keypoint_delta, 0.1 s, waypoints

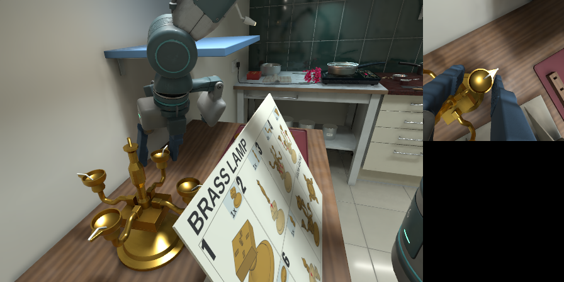R -108 257 453, -18 94 30, 90 4 43, 56. Base. Camera 412, -2 45 89, 100 5 0

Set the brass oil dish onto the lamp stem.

R516464496531503516470499487 B500501500
